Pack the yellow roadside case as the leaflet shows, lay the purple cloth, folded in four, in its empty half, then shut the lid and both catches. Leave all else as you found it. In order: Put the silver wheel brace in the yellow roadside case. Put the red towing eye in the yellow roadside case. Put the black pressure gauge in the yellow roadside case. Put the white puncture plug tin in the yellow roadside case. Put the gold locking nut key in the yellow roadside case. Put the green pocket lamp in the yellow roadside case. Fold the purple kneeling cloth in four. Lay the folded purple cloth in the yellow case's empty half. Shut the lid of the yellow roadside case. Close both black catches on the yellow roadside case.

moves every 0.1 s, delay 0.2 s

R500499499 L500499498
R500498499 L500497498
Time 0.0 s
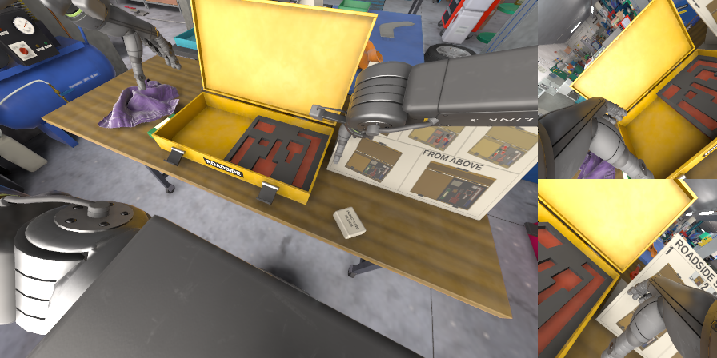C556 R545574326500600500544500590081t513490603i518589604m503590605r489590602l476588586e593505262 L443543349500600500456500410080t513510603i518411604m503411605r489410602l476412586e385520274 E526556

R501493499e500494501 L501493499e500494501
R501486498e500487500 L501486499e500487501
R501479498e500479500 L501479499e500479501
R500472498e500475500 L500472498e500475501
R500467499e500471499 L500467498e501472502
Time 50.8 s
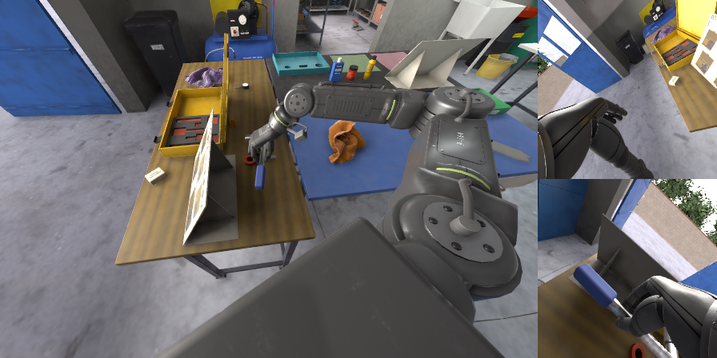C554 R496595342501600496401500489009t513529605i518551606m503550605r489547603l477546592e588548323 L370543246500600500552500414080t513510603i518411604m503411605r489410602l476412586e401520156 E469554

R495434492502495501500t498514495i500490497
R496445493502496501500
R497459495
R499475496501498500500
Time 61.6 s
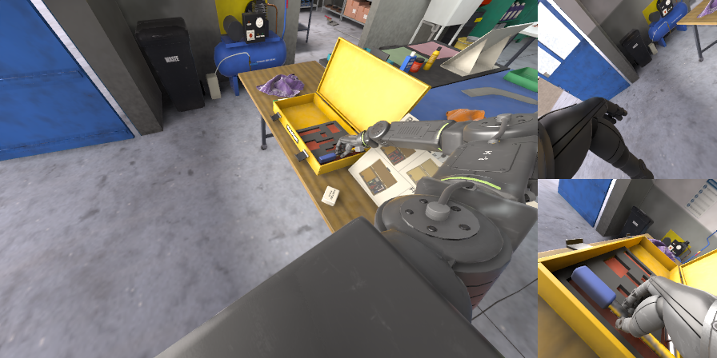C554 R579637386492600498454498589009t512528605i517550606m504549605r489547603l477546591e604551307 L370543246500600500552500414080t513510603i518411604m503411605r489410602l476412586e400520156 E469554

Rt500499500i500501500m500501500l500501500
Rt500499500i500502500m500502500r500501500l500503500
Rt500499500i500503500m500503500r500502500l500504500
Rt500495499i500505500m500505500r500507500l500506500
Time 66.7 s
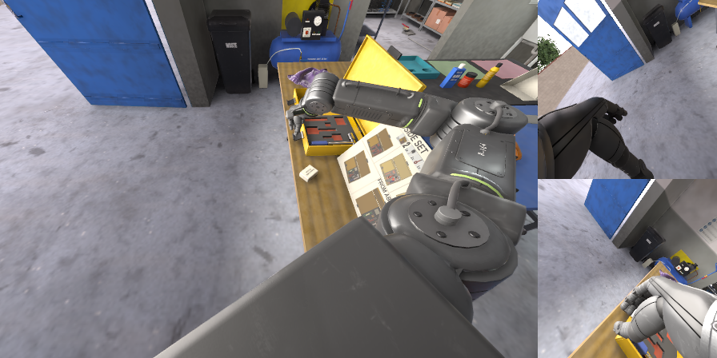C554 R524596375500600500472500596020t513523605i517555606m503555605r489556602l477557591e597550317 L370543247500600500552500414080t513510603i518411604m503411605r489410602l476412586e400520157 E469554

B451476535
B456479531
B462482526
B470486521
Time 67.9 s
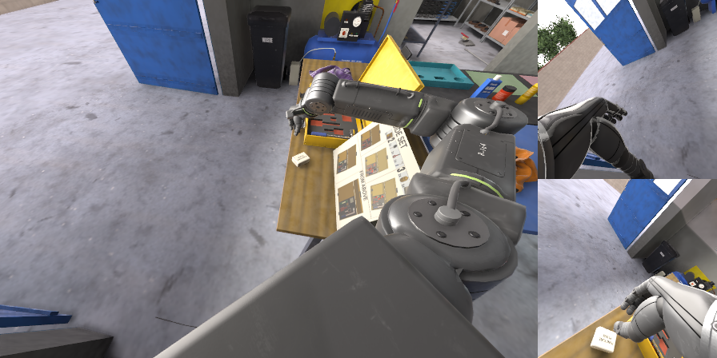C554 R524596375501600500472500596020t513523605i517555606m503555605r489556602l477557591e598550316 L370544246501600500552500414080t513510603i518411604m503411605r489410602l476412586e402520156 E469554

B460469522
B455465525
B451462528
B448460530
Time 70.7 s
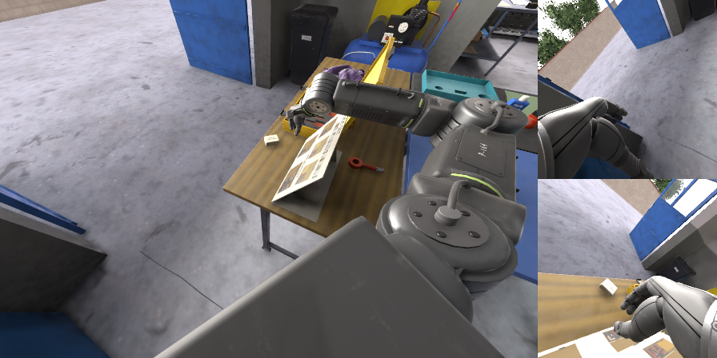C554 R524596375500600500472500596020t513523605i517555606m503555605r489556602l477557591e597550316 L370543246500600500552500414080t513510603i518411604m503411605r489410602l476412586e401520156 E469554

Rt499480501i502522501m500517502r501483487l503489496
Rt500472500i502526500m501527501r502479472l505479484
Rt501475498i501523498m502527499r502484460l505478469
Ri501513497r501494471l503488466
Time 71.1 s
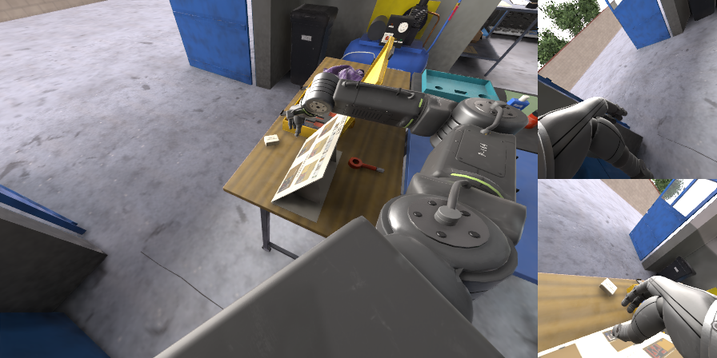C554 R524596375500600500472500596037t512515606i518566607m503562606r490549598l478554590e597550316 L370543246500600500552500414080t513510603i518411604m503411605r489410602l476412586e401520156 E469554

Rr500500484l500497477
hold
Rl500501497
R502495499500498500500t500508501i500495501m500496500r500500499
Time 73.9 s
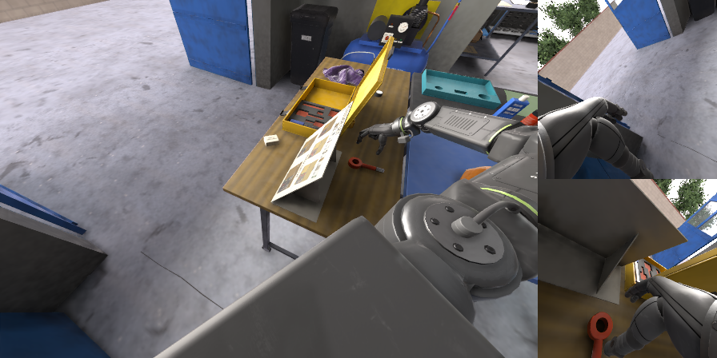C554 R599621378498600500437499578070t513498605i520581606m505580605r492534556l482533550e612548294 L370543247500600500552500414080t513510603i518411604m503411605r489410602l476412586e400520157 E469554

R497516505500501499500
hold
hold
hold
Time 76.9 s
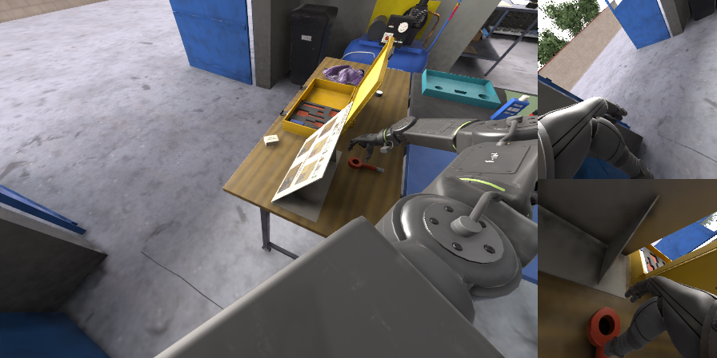C554 R597634383500600500439500579070t513498605i520581606m505580605r492534556l482533550e607550305 L370543246500600500552500414080t513510603i518411604m503411605r489410602l476412586e400520157 E469554

R501520494e495504507
R501523495500501500500
R501522497e494510507 Le499501500
R501518498e496514502
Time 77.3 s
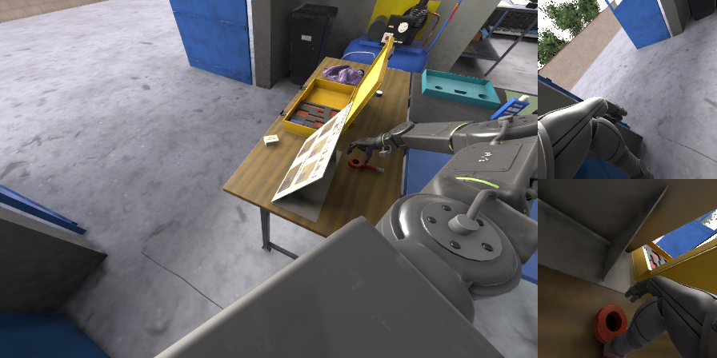C554 R598639382500600500440500580070t513498605i520581606m505580605r492534556l482533550e606551306 L370543246500600500552500414080t513510603i518411604m503411605r489410602l476412586e400520157 E469554

Re498514499
Re501517495
Re507527483
Rt500505500i500497500m500495500
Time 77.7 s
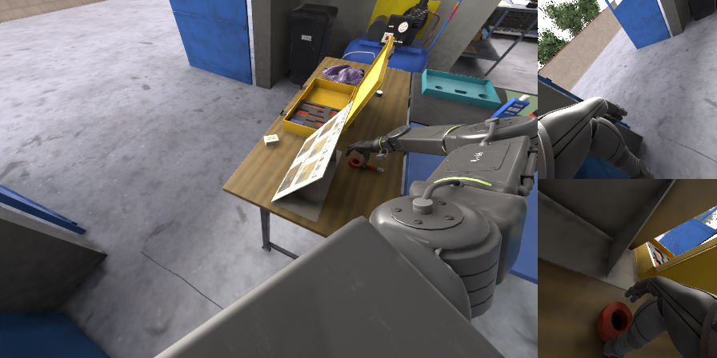C554 R597642382500600499440501580070t513498605i520581606m505580605r492534556l482533550e604553307 L370543247500600500552500414080t513510603i518411604m503411605r489410602l476412586e400520157 E469554

hold
Rt500501500i500497500m500495500
Rt500497500i500497500m500495500
Ri500497500m500495500
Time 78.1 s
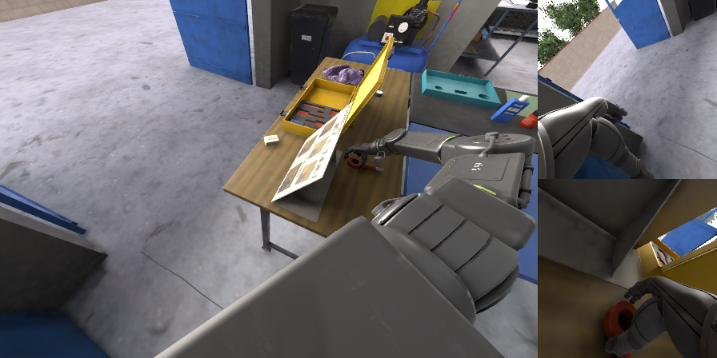C554 R597645381500600499439501580063t513502605i520578606m505576605r492534556l482533550e605559305 L370543246500600500552500414080t513510603i518411604m503411605r489410602l476412586e400521157 E469554

R500499500i500497500m500495500
Ri500497500m500501500
Ri500497500
Ri500497500
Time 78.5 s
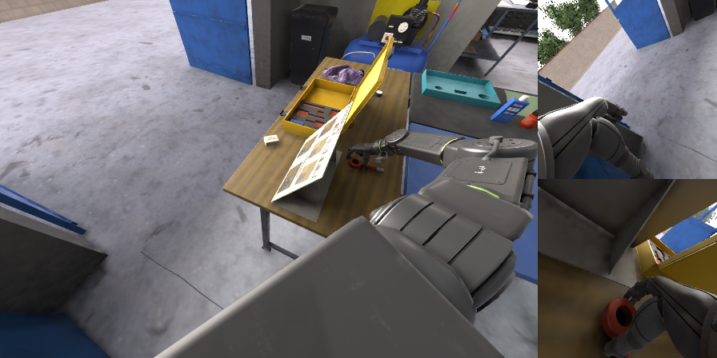C554 R598645381500600499440500580062t513498604i520574606m505571605r492534556l482533550e606560303 L370543246500600500552500414080t513510603i518411604m503411605r489410602l476412586e400521157 E469554

Ri500497500
Ri500497500
Ri500496500
Ri500496500
Ri500496500
Rt500510501i500497499m500495499r500500499l501500499
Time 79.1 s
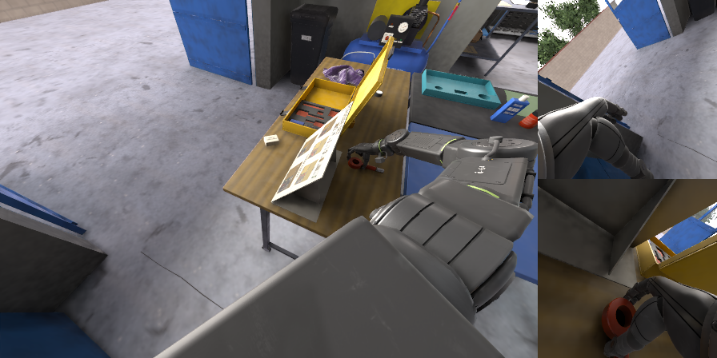C554 R598645381500600500440500580061t513498604i520569606m505574605r492534556l482533550e606560303 L370543246500600500552500414080t513510603i518411604m503411605r489410602l476412586e400521157 E469554

Rt501527499i499490498m500487498r500500498l501500498
Rt502542493i498483496m500481495r500500497
Rt503543489i498479495m499482495l501500498
Rt504542488i498475494m499480494r500500498l501500498
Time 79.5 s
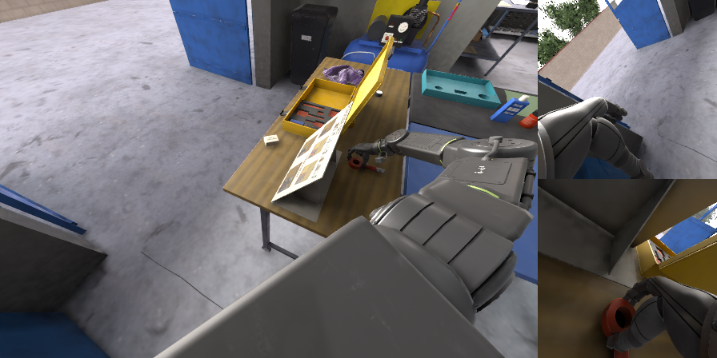C554 R598645381500600500440500580048t513506605i520566605m505568604r492534554l482533549e606560303 L370543246500600500552500414080t513510603i518411604m503411605r489410602l476412586e400521157 E469554

Rt504544486i498474493m499478494r500500498
Rr500500498l500500498
Rr500500498l500500498
hold
Rt504542487i498476493m500481494r500500498l500500498
R500498499t503533492i498480495m501485496r500500498
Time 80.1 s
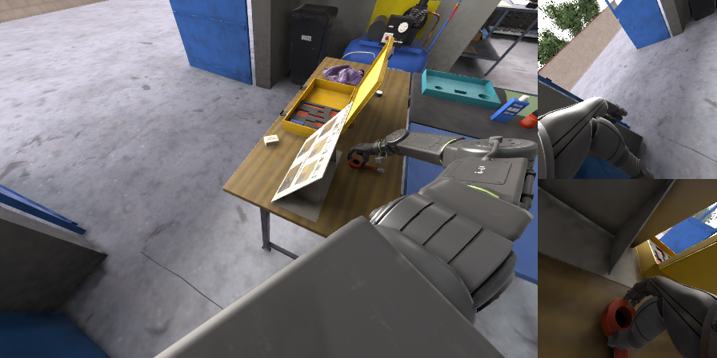C554 R598645381500600500440500580046t512507605i520565605m504567605r492534550l483533546e606560303 L370543246500600500552500414080t513510603i518411604m503411605r489410602l476412586e400521157 E469554

R501492499t503531493i498481496m501486496r500501498l500501498
R499484499
R495479500500499500500t503535493m500485496
R497476499t503539490i497479495m500483495r499501499l500501500
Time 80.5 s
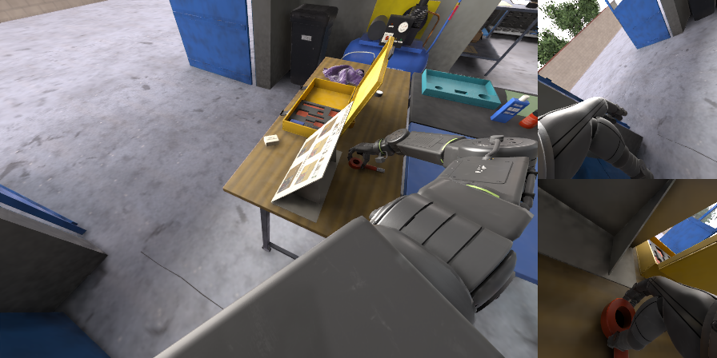C554 R598644381500600500440500580047t513506605i521565605m505567605r492534548l482534543e606560303 L370543246500600500552500414080t513510603i518411604m503411605r489410602l476412586e400521156 E469554

R499475498500500500500t504543487i497477494m500481494e499468505 Le500500499
R503474496t504545486i497476493m500480493e502473500 Le500500500
R503473495r500501499
R505461491m499480493
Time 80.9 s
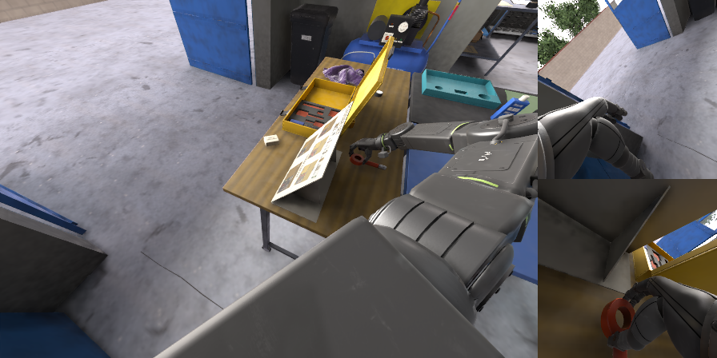C554 R597638381500600500440500580047t513506605i521565605m506567605r491535547l482535543e606550306 L370543246500600500552500414080t513510603i518411604m503411605r489410602l476412586e400521156 E469554

R506448484
R505438479e511451473
R502431477e511452467
R497428476500499500500e511458461
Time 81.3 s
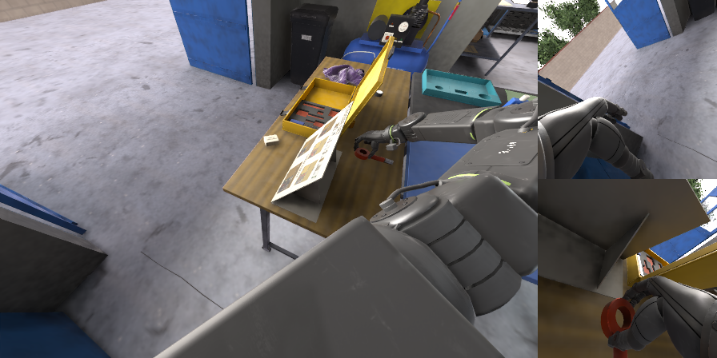C554 R598625379500600500440500580046t512507605i522565605m505566605r491536547l482535543e607540303 L370543246500600500552500414080t513510603i518411604m503411605r489410602l476412586e400521156 E469554

R492426475500498500500e510463458
R486424476500497500500e509470457
R482423476499497499500e506473459
R479423476499496499500e501472463
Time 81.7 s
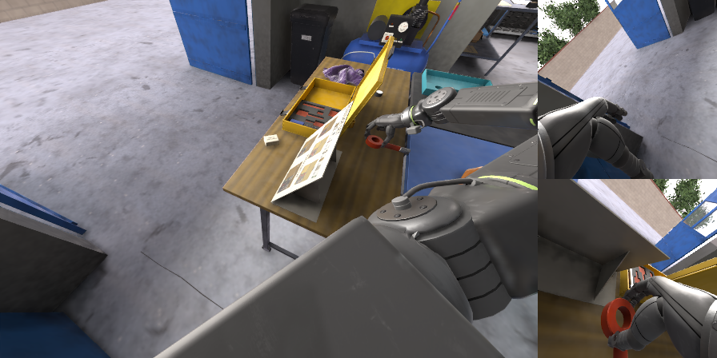C554 R597602372499600501439499580046t512507605i522565605m505566605r491536547l482535543e611526291 L370543246500600500552500414080t513510603i518411604m503411605r489410602l476412586e400521157 E469554

R476424477499496499500t506545486i496475493e496469468
R466430482e491468478
R452439489500497500500
R439455498e488480504
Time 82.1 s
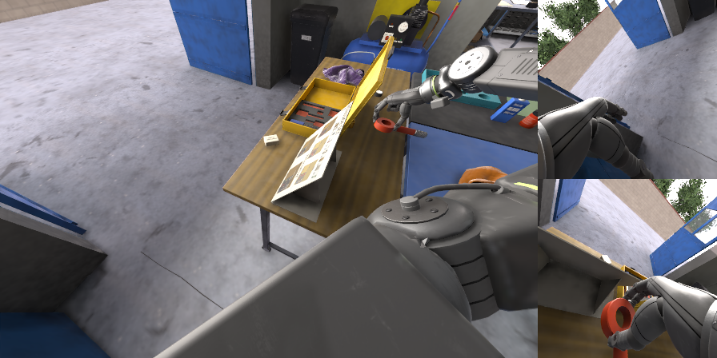C554 R590578365500600500437500577046t513507605i521565605m505566605r491536547l482535543e612516278 L370543246500600500552500414080t513510603i518411604m503411605r489410602l476412586e400521157 E469554

R429472507e486484519
R423485513e482484531
R421493517500499500500e475482539
R420496518e469480543
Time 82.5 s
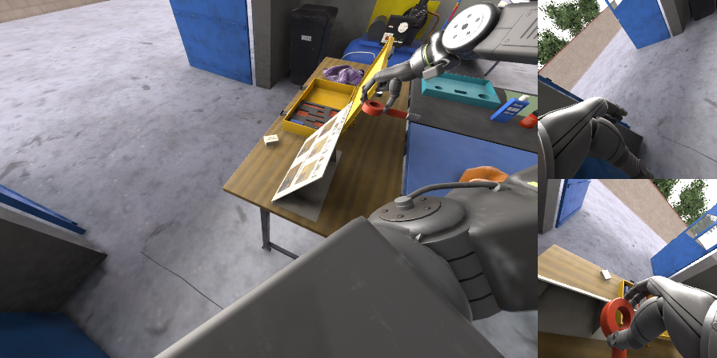C554 R572565365500600500435500576046t514506605i521565605m505566605r491536547l482535543e608508277 L370543247500600500552500414080t513510603i518411604m503411605r489410602l476412586e400521157 E469554

R419497518e462479545
R422497516e458479543
R428498515e456480539
R440498512e461485532
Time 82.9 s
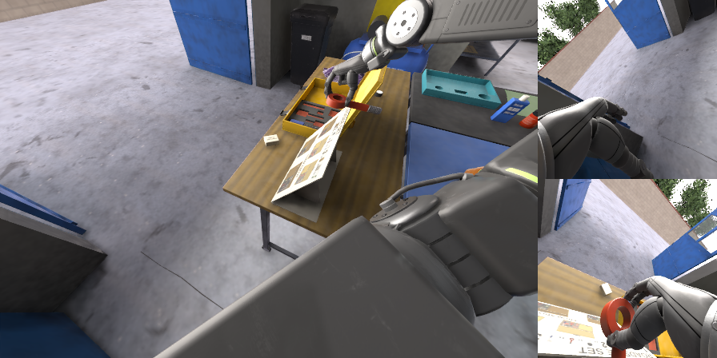C554 R547564371501600500435501576046t514506605i521565605m505566605r491536547l482535543e599502290 L370543246500600500552500414080t513510603i518411604m503411605r489410602l476412586e400521157 E469554

R455499508e471492524
R471498505
Rt503545485
hold
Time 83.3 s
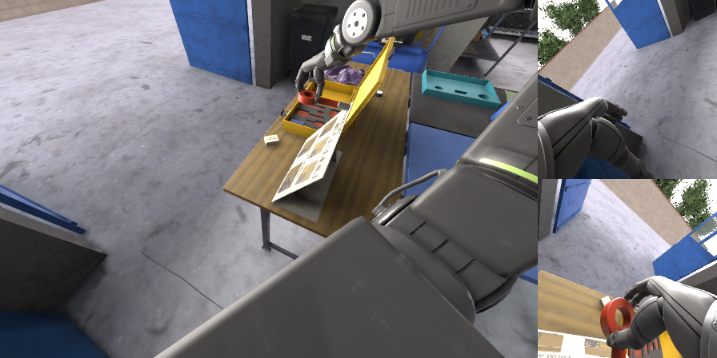C554 R529564375501600500435501576046t514506605i521565605m505566605r491536547l482535543e587496300 L370543246500600500552500414080t513510603i518411604m503411605r489410602l476412586e401521156 E469554

hold
hold
hold
hold
B502503496
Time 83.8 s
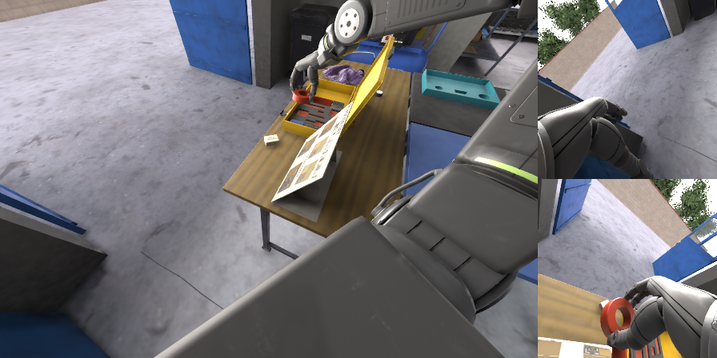C554 R526563375500600500435500576046t514507605i521565605m505566605r491536547l482535543e585496302 L370543246500600500552500414080t513510603i518411604m503411605r489410602l476412586e400521156 E469554

B505507490
B508512483
Rt502545486 B511517477
B514522471
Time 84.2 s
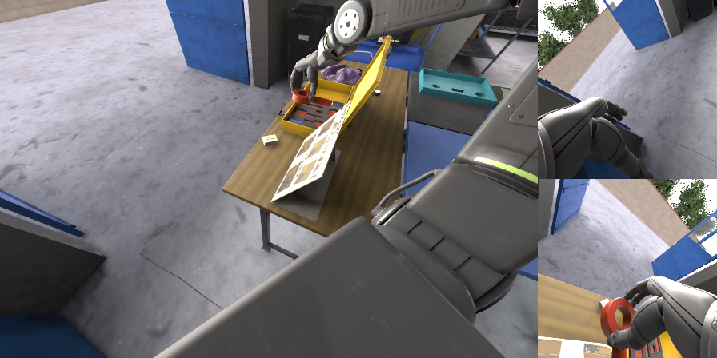C554 R525564376499600500435499576046t514507605i521565605m505566605r491536547l482535543e584496303 L370543246500600500552500414080t513510603i518411604m503411605r489410602l476412586e401521156 E469554

B518526465
B521530460
B524533454
R499499499 B526537449
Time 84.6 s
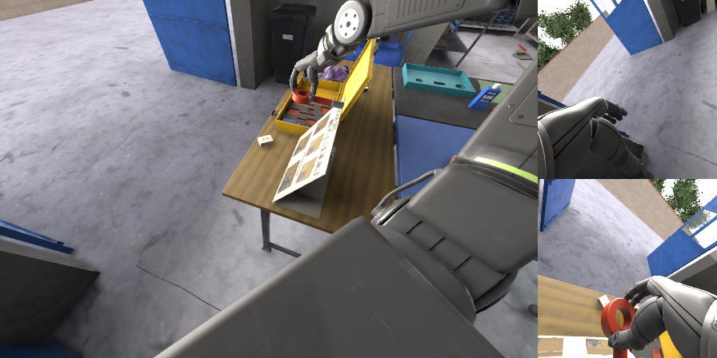C554 R526563376499600500435499576046t512507605i521565605m505566605r491536547l482535543e585496304 L370543247500600500552500414080t513510603i518411604m503411605r489410602l476412586e403521155 E469554

B529540444
B531544439
B534547435
B536549431
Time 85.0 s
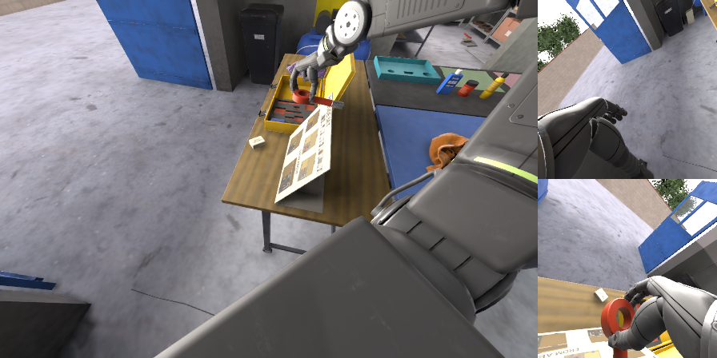C554 R526564376499600500435499576046t512507605i521565605m505566605r491536547l482535543e585496304 L370543246500600500552500414080t513510603i518411604m503411605r489410602l476412586e404521154 E469554

B538551427
B540554424
B542556421
B543557419
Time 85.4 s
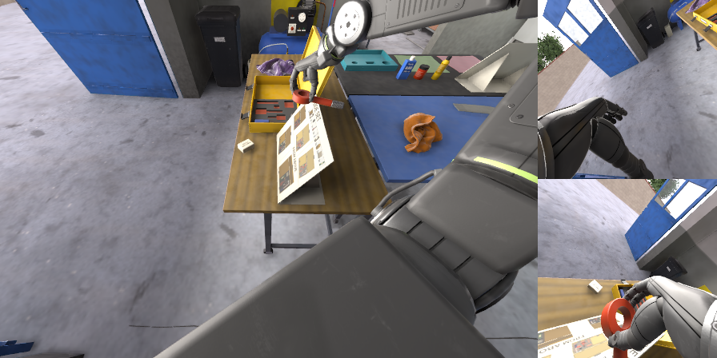C554 R526564376500600500435499576046t512507605i521565605m505566605r491536547l482535543e586496305 L370543247500600500552500414080t513510603i518411604m503411605r489410602l476412586e406521154 E469554

Rt505545486i496474492 B544558418
B545559417
B545560415
B545560414
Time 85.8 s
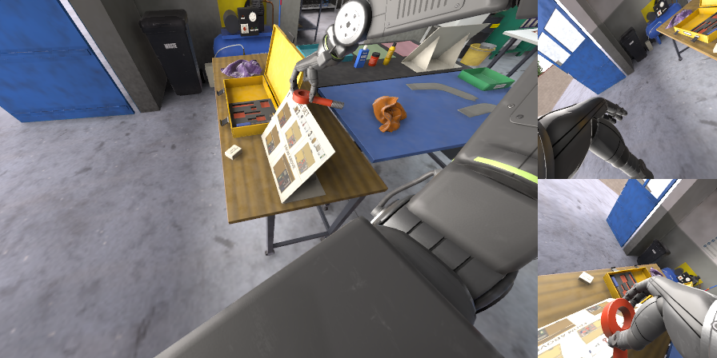C554 R526564376500600500435499576046t512507605i520565605m504566605r491536547l482535543e586496305 L370543247500600500552500414080t513510603i518411604m503411605r489410602l476412586e406521154 E469554

B546560415
B546560416
B544559417
Rt502545486i499475493m501480493 B543557418
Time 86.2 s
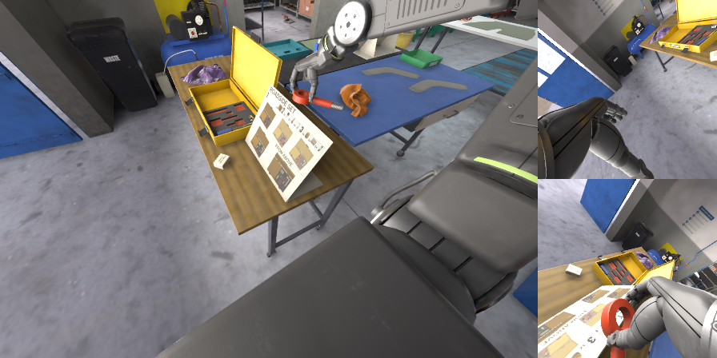C554 R526563376500600500435499576047t514506605i518565605m504566605r491536547l482535543e586496305 L370543247500600500552500414080t513510603i518411604m503411605r489410602l476412586e406521154 E469554

B542556420
B541555423
B539553426
B538551429
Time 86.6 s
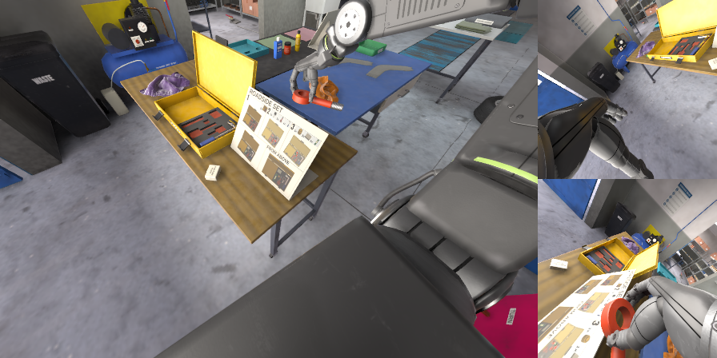C554 R526564376500600500435500576047t514506605i519565605m506566605r491536547l482535543e586496305 L370543247500600500552500414080t513510603i518411604m503411605r489410602l476412586e406521154 E469554

B536548432
B533545436
B530542441
B528539446
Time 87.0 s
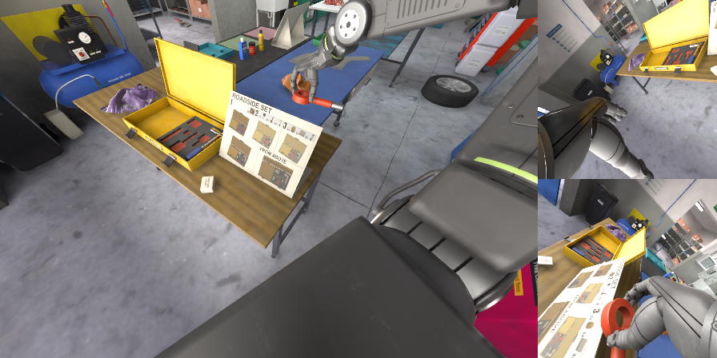C554 R526564376500600500435500576047t514506605i519565605m507566605r491536547l482535543e586496305 L370544246500600500552500414080t513510603i518411604m503411605r489410602l476412586e405521154 E469554

B525535452
B522531457
B519528462
B516524468
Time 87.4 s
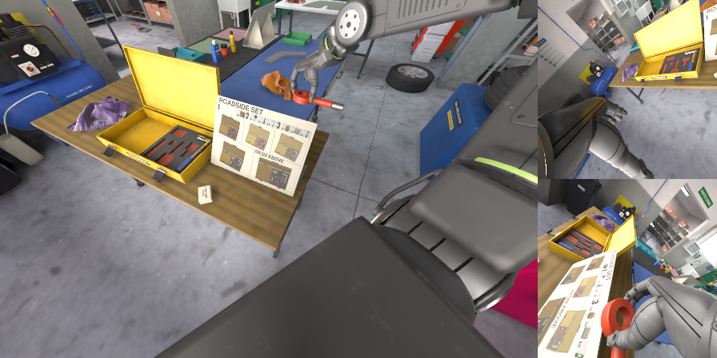C554 R526564375500600500435500576047t514506605i519565605m507566605r491536547l482535543e586496304 L370543246500600500552500414080t513510603i518411604m503411605r489410602l476412586e404521155 E469554

B513519474
B509514480
B506510486
B503505493
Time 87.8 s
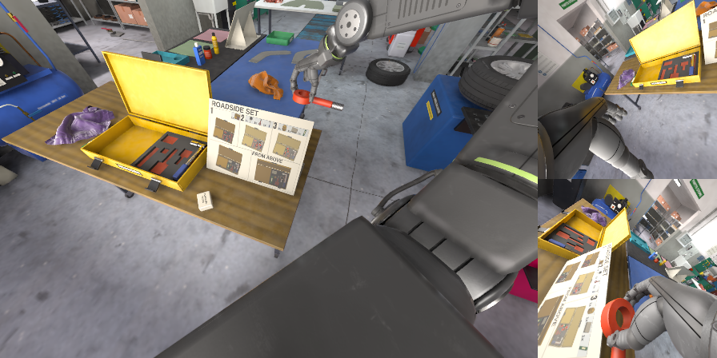C554 R526563375500600500435500576047t514506605i519565605m507566605r491536547l482535543e586496303 L371544246500600500552500414080t513510603i518411604m503411605r489410602l476412586e403521156 E469554

B502503497
Rt501545486 B502504497
B504509493
R499498499499500499500 B507514489
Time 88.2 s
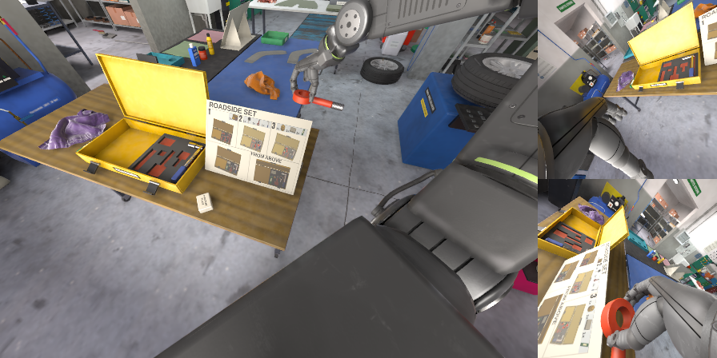C554 R526564375500600500435499576047t514506605i519565605m507566605r491536547l482535543e585496302 L370543246500600500552500414080t513510603i518411604m503411605r489410602l476412586e401521156 E469554

B509519485
B511524481
B513529477
B516533474
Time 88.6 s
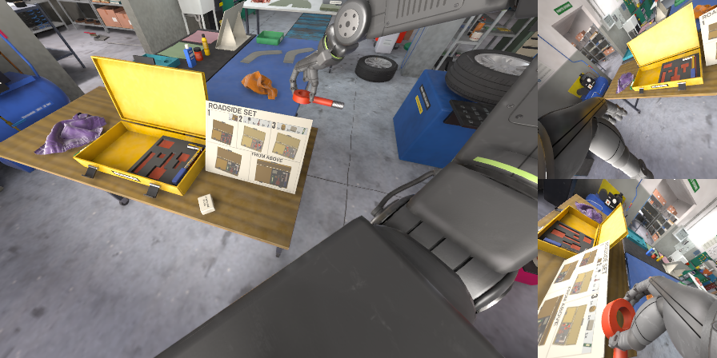C554 R525564375500600499435500576047t511507605i520565605m507567605r491536547l482535543e585496303 L370543246500600500552500414080t513510603i518411604m503411605r489410602l476412586e402521156 E469554

Rt505545486 B518536471
B520540467
B522544464
B524548461
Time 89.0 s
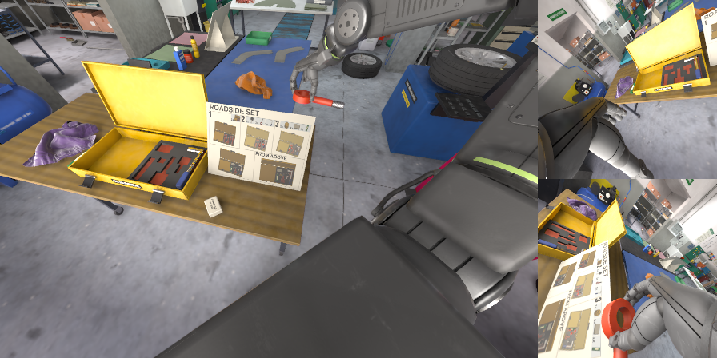C554 R526564376500600499435500576047t511507605i520565605m507567605r491536547l482535543e585496304 L370543246500600500552500414080t513510603i518411604m503411605r489410602l476412586e403521156 E469554

B525552459
B527555456
B528557454
B530559452
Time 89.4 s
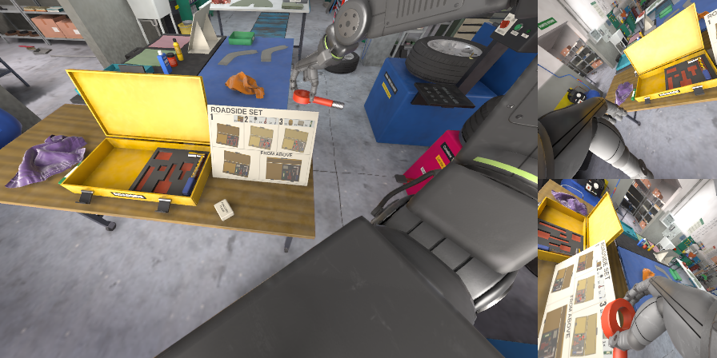C554 R526564376500600499435500576047t512507605i520565605m507567605r491536547l482535543e586496304 L370543246500600500552500414080t513510603i518411604m503411605r489410602l476412586e404521155 E469554

Rt506545486m498479492 B531561450
B532563449
B533565448
B534566446
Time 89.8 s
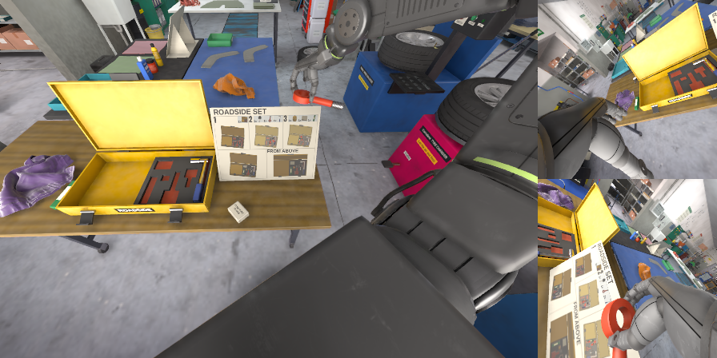C554 R526564376500600500435500576047t513507605i519565605m506566605r491536547l482535543e586496305 L370543246500600500552500414080t513510603i518411604m503411605r489410602l476412586e405521155 E469554

B534567445
B534567445
Rt502545486 B534567446
B535567446
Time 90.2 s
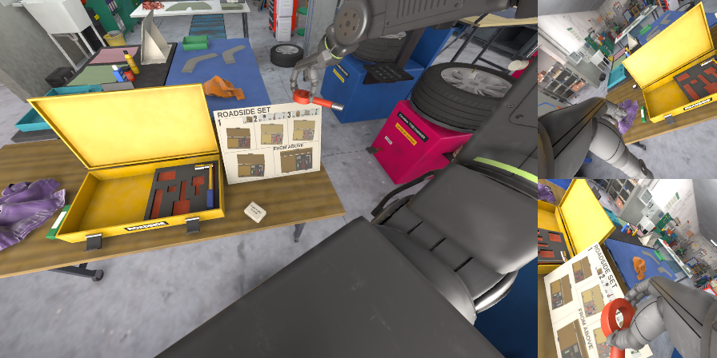C554 R526564376500600500435500576047t515506605i519565605m505566605r491536547l482535543e587496305 L370543247500600500552500414080t513510603i518411604m503411605r489410602l476412586e406521155 E469554

B534567446
B534566446
Rt501545486 B533564447
B532563449
